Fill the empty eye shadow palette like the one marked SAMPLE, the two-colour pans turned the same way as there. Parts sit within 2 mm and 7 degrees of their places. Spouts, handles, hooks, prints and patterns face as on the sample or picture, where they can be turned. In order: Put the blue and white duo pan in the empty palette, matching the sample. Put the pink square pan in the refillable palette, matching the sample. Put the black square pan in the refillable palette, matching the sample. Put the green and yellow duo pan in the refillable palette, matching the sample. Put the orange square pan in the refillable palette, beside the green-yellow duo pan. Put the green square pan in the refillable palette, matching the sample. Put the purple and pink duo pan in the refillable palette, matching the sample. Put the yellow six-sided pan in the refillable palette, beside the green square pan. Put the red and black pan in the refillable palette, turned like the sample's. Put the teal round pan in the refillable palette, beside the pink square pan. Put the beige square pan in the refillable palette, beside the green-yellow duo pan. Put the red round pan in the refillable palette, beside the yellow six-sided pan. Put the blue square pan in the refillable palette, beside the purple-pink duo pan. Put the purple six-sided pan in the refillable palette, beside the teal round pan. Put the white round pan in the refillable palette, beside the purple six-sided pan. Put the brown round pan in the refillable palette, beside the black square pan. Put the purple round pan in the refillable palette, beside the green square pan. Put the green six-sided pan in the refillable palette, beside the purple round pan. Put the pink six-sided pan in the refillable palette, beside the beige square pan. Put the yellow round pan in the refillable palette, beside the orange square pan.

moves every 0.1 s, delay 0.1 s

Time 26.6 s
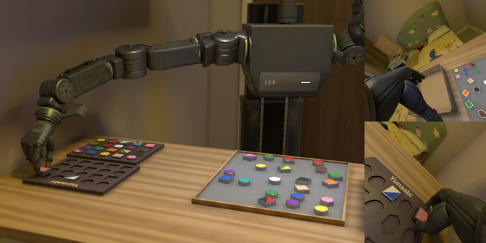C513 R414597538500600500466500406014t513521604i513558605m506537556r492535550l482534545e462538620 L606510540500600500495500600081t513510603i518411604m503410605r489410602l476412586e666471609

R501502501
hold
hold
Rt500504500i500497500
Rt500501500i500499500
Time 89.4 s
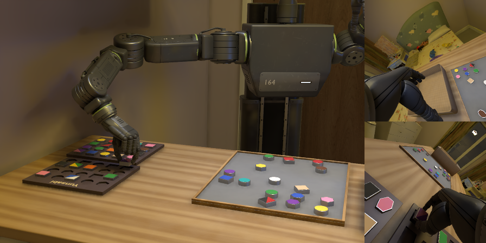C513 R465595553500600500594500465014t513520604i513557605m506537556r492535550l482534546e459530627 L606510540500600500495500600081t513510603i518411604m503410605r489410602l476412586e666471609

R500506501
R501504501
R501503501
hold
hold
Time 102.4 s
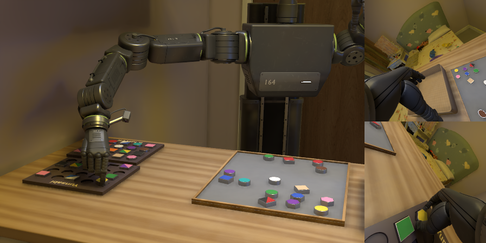C513 R454598523500600500516500401015t512520605i512557606m506537556r492534550l482534545e464529615 L606510540500600500495500600081t513510603i518411604m503410605r489410602l476412586e666471609

Rt500498500i500503500
Rt500497500i500504500
Rt500496500i500507500m500500502r500500502l500500501
Rt500499500m500500504r500500503
Ri500504499m500500505r500500504l500500501
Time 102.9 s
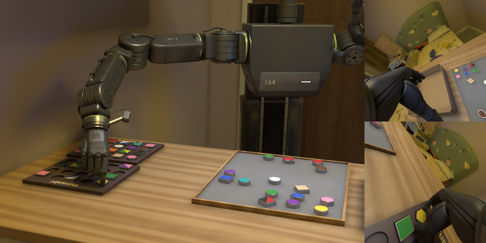C513 R453598523500600500516500401021t512516605i513563606m506536558r492534552l482534546e464529615 L606510540500600500495500600081t513510603i518411604m503410605r489410602l476412586e666471609

Rr500499502l500500501
R501498501i500500499m499500502r499500502l500500501
R501496501i500498500l500499503
R501492501m500500501r500500501
R501487501
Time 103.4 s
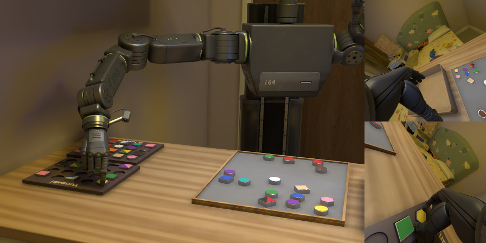C513 R453597523500600500516500401020t512517605i513563605m505536562r491534555l482533549e464529615 L606510540500600500495500600081t513510603i518411604m503410605r489410602l476412586e666471609

R503482499500502500500t500498500i500501500
R508480494500505500500
R516482486500510500500
R526486476500515500500
R538490466500519500500e515493473
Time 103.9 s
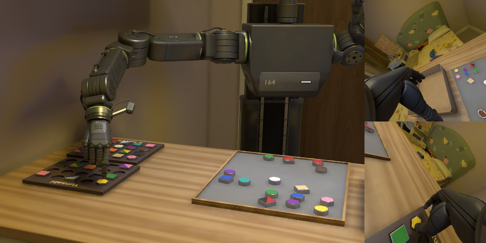C513 R457591519500600500507500400022t512515605i513564605m505536562r492534555l482533550e464526613 L606510540500600500495500600081t513510603i518411604m503410605r489410602l476412586e666471609

R548494460500522500500
R556497458499523500500
R561498459499523500500
R563497463499523500500e536496456
R565497467499523500500
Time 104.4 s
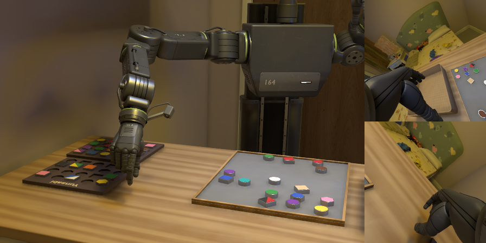C513 R479590503500600501477501403022t512515605i513564605m505536562r492534555l482533550e475523597 L606510540500600500495500600081t513510603i518411604m503410605r489410602l476412586e666471609

R566498473499523501500
R568499477499523500500
R569499482499522500500
R570499487499522500500e552499466
R572499493499523500500e555499469
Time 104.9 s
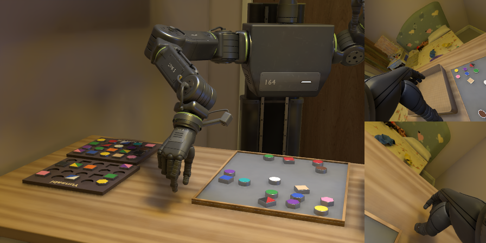C513 R506590493500600501448501415022t512515605i513564605m505536562r492534555l482533550e493523582 L606510540500600500495500600081t513510603i518411604m503410605r489410602l476412586e666471610

R573498498499523500500e558500471
R573499502499523500500e560502475
R572501507500522500500e563503478
R566504509500521500500e561506483
R556508511500520500500
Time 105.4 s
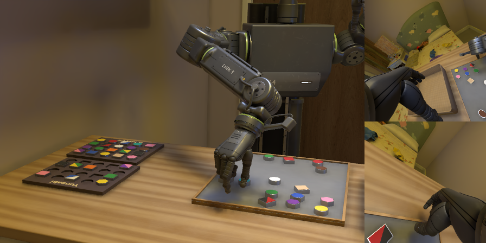C513 R535590493500600500424500435022t512515605i513564605m505536562r492534555l482533550e516523572 L606510540500600500495500600081t513510603i518411604m503410605r489410602l476412586e666471610

R543509510500517500500
R529510509500513500500
R517508506500508500500
R508506504
R503503502
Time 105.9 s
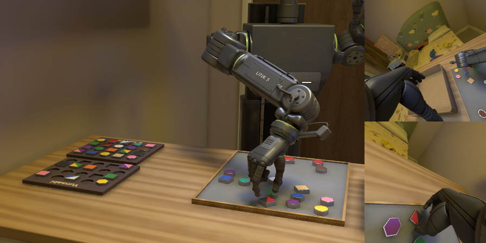C513 R547594496500600500414500450022t512515605i513564605m505536562r492534555l482533550e528527570 L606510540500600500495500600081t513510603i518411604m503410605r489410602l476412586e666471610

hold
hold
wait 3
R498499501
hold
hold
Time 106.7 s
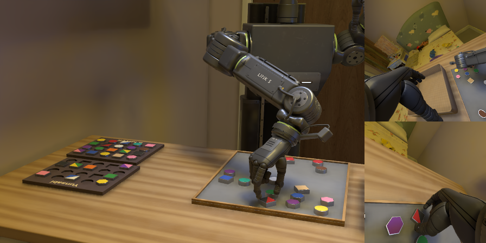C513 R547594496500600500414500450022t512515605i513564605m505536562r492534555l482533550e528527570 L606510540500600500495500600081t513510603i518411604m503410605r489410602l476412586e666471610

hold
hold
R499504501
R499508501t500502500i500498500
R499510501t500505499i500497500
R500508501t501507499i501495500m500500498r500500498l501500498
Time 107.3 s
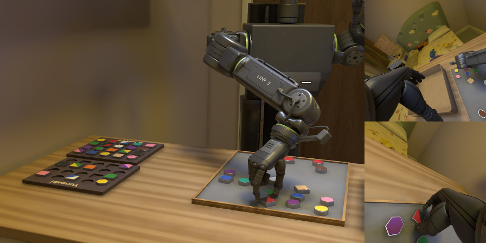C513 R546597495500600500414500450020t512517604i513562605m506536562r492534555l482533550e529529570 L606510540500600500495500600081t513510603i518411604m503410605r489410602l476412586e666471610

R500505501t500501500i500499500m499500500r499500500l501500500
Rm500500501r500500501
hold
Rt500502500i499498500l500500501
Rt500505500i500496500
Ri500496500
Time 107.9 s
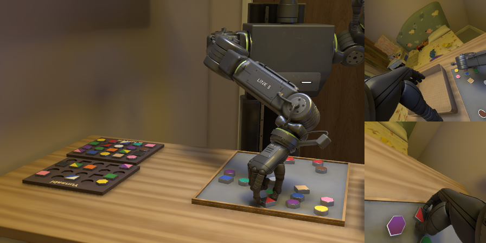C513 R546598495500600500414500450016t512520604i512560605m506536563r492534556l482533550e529530570 L606510540500600500495500600081t513510603i518411604m503410605r489410602l476412586e666471610

Rt501500500i501500500
Rt501504499i501496499m500500499r500500499l500500499
Rt501505499i501494499m500500497r500500497l500500498
Rt500506499
Rm500500497l501500498
Rm500500497r500500498l501500498
Ri500494499r500500498
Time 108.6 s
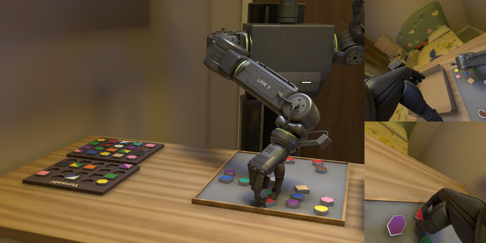C513 R546598495500600500414500450013t513522604i513559605m506536558r492534553l483533547e529530570 L606510540500600500495500600081t513510603i518411604m503410605r489410602l476412586e666471610

Rm500500498r500500498l500500498
hold
hold
R500493501
R500487501m500501499r500501499l500501499
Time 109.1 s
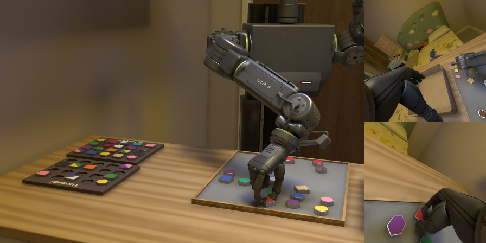C513 R546598495500600500414500450013t513521605i513558605m506536556r492533551l482533546e529529570 L606510540500600500495500600081t513510603i518411604m503410605r489410602l476412586e666471610

R499482502500497500500
R498480502500492500500
R497481503500486500500
R496484503500481500500e477482504
R494489504500477500500
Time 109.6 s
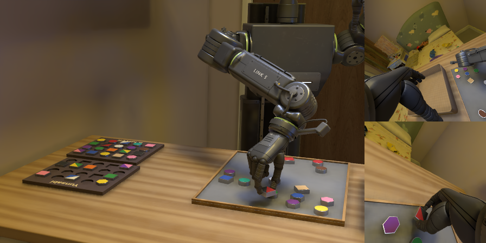C513 R546591496500600500421500439014t513521605i513558605m506537556r492534550l482534545e523524570 L606510540500600500495500600081t513510603i518411604m503410605r489410602l476412586e666471610

R493494505500476500500
R493498506500476500500
R493499506500476500500
R493499506500475500500
R493499506500475500500
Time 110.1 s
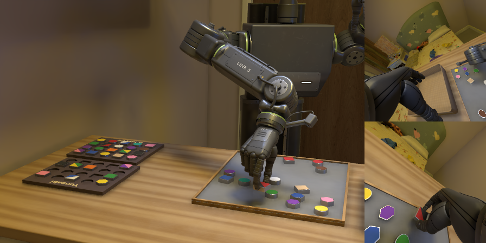C513 R543590497500600500446500416014t513521605i513558605m506537556r492534550l482534545e511520574 L606510540500600500495500600081t513510603i518411604m503410605r489410602l476412586e666471610

R493499506500475500500e475495510
R493499506500476500500
R493499506500476500500
R493499505500476499500
R493499505500476499500
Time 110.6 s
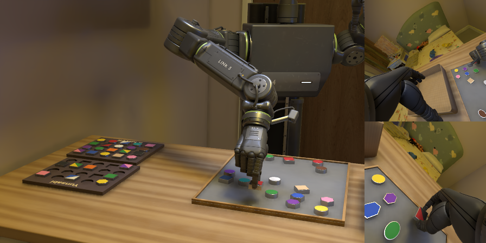C513 R540590499500600500477500403014t513521605i513558605m506537556r492534550l482534545e501518578 L606510540500600500495500600081t513510603i518411604m503410605r489410602l476412586e666471610

R493499505500475500500
R493499506500475500500
R493499506500475500500
R493499505500476500500e486501509
R493499505500476500500
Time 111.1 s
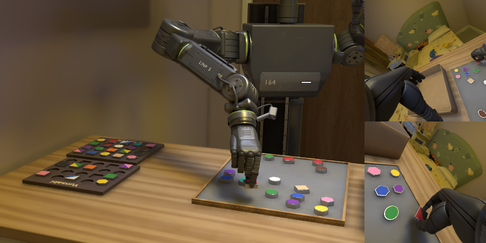C513 R537590501500600500512500401014t513521605i513558605m506537556r492534550l482534545e493519582 L606510540500600500495500600081t513510603i518411604m503410605r489410602l476412586e666471610

R493499505500476500500
R493500506500476500500
R494499506500475500500
R493499505500475500500
R493499505500475500500
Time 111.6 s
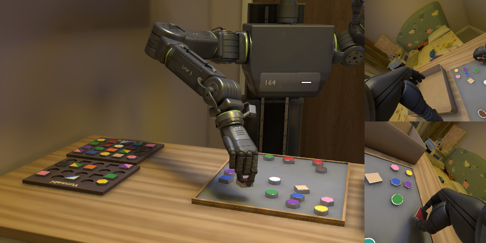C513 R534590503500600500545500411014t513521605i513558605m506537556r492534550l482534545e488522585 L606510540500600500495500600081t513510603i518411604m503410605r489410602l476412586e666471610

R493499505500475500500
R494499506500475500500
R494499506500475500500
R494499506500475499500
R494500506500475499500
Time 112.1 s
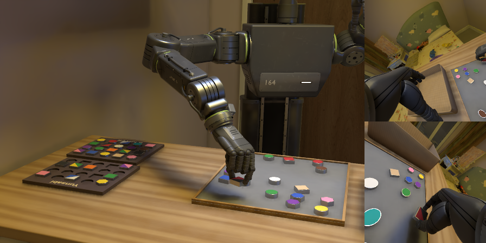C513 R532590505500600500572501431014t513521605i513558605m506537556r492534550l482534545e486529586 L606510540500600500495500600081t513510603i518411604m503410605r489410602l476412586e666471610

R494502505500475500500e508511495
R494505505500475500500
R494508505500475500500
R494510506500476500500
R495512505500477500500
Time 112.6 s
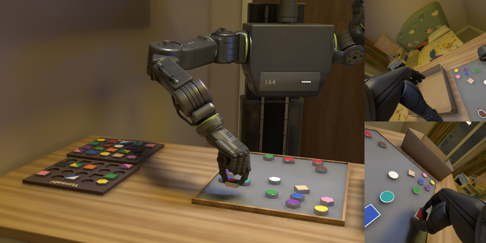C513 R528592507500600501593500463014t513521605i513558605m506537556r492534550l482534545e489534584 L606510540500600500495500600081t513510603i518411604m503410605r489410602l476412586e666470609

R496512504500479500500
R498512503500483500500
R500510503500488500500
R500508502
R500505502
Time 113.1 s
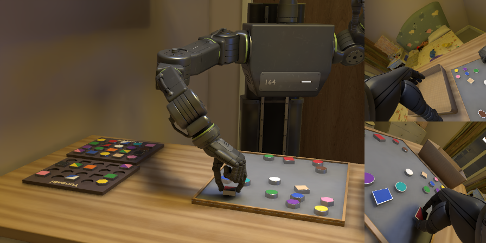C513 R528597507500600500598500481014t513521605i513558605m506537556r492534550l482534545e495539581 L606510540500600500495500600081t513510603i518411604m503410605r489410602l476412586e666470610

R500503502
hold
hold
hold
R501500501499499500500
hold
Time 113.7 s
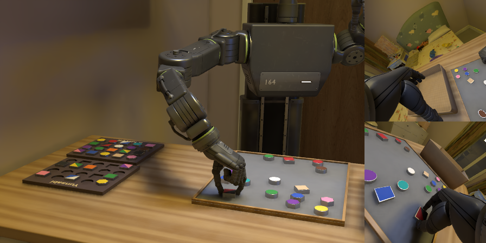C513 R527598507500600501598500482014t513521605i513558605m506537556r492534550l482534545e496539581 L606510540500600500495500600081t513510603i518411604m503410605r489410602l476412586e666470610

Rt500503499i500497499
R500499501500500500500t499500500i500501500
Rt500499500
Rt500498500i500502500
Rt500498500i500502500
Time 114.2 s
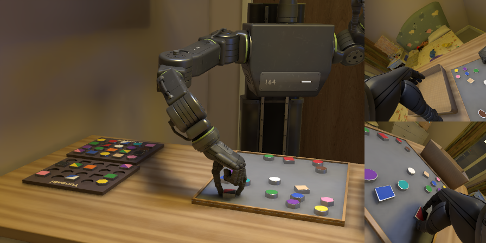C513 R527598507500600500598500482016t512520605i512560605m506537556r492534550l482534545e496539580 L606510540500600500495500600081t513510603i518411604m503410605r489410602l476412586e666470609

Rt500497500i500502500
R501499502m500499503r500500502l500500501
Rm500499504r500499504l500498502
R501498502m500500505l500498503
R500496501r500500503
R500492501m500500503
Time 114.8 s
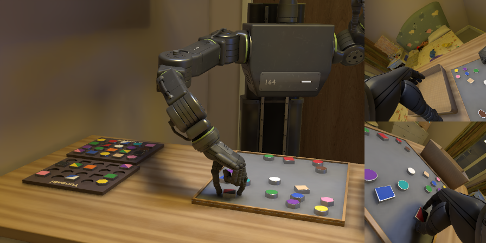C513 R527598507500600500598500482020t512517605i512562605m506537561r492534554l482532548e496539581 L606510540500600500495500600081t513510603i518411604m503410605r489410602l476412586e666470610

R500487501l501500501
R501485502500502500500t500498500i500502500r499500501
R501486502500506500500l500500501
R500490501500511500500r500500501
R501494501500516500500e486492508
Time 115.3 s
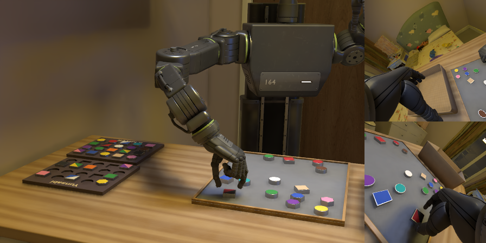C513 R527593507500600500597500475022t512515605i512564605m506537562r492534555l482532549e493537582 L606510540500600500495500600081t513510603i518411604m503410605r489410602l476412586e666470610

R501497501500521500500l500501501e483491511
R501498502500523500500
R501499502500524500500
R500499502499524500500
R501499501499524500500
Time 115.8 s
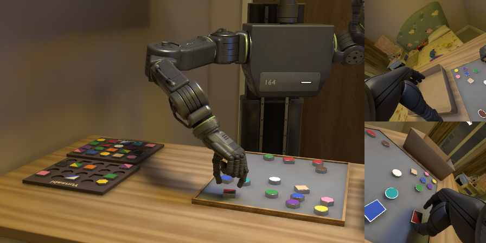C513 R527593507500600500586500448022t512515605i512564605m506537562r492534556l482533550e486533587 L606510540500600500495500600081t513510603i518411604m503410605r489410602l476412586e666471610

R501499501500523500500
R501499501500523500500
R501499501500524500500e496484504 Le500501499
R501498502499524500500
R501498502499524500500
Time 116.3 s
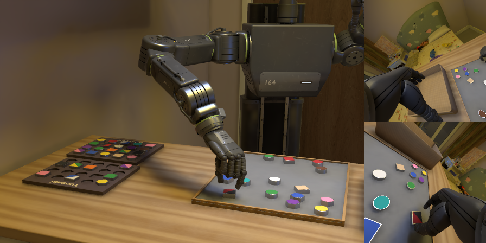C513 R527593507499600500564501423022t512515605i512564605m506537562r492534556l482533550e482528589 L606510540500600500495500600081t513510603i518411604m503410605r489410602l476412586e666471610

R501499502499524500500
R501499501500524499500
R501499501500524499500
R501498501500524500500
R501499501500524500500
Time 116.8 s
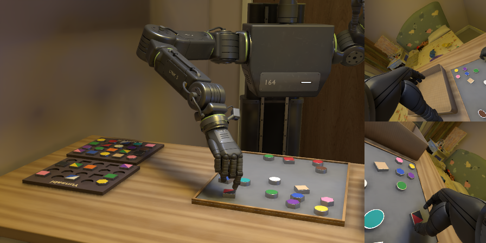C513 R527593507500600500535500406022t512515605i512564605m506537562r492534556l482533550e483522589 L606510540500600500495500600081t513510603i518411604m503410605r489410602l476412586e666471609

R501499501500524500500
R501499501499524500500
R501498501499524500500
R501498501499523500500
R501499500499522500500
